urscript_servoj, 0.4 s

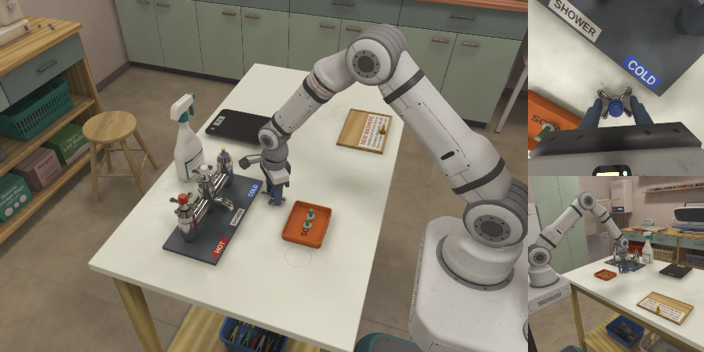R joints 14 45 101 0 33 124, 594 -132 17, 1 0 -100, 67 -74 1, 50. Torso joints 580. Base. Camera 279 728 900, 28 -70 -66, -93 -36 -1
servoj([0.2421, 0.7848, 1.7637, 0.0017, 0.5833, 2.1588])
rq_move(139)
set_torso([0.580])
set_base([0.000, 0.000, 0.0000])

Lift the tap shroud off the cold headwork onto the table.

servoj([0.2415, 0.7493, 1.7645, 0.0018, 0.6180, 2.1594])
set_base([0.000, 0.000, 0.0001])
